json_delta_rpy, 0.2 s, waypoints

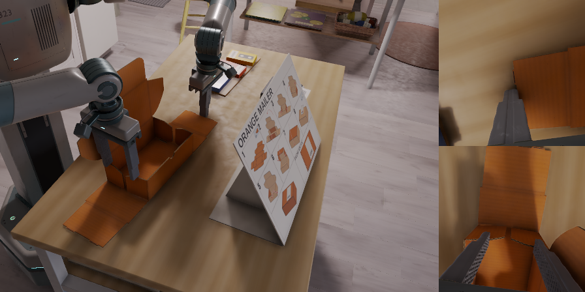R 595 -96 88, -2 7 -100, -99 -16 1, 72. L 538 289 14, -6 3 -100, 18 -98 -4, 0. Base. Camera 1172 -490 768, -44 60 -67, 78 63 6

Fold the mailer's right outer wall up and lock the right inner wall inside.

{"right": {"position": {"x": -1.4, "y": 0.2, "z": -17.8}, "rotation": {"roll": -0.1, "pitch": -0.3, "yaw": -0.2}}, "left": {"position": {"x": 1.4, "y": -1.4, "z": 15.5}, "rotation": {"roll": -10.1, "pitch": -1.4, "yaw": 0.1}}, "base": {"forward": -0.1, "left": -0.1, "turn_left": 0.0}}
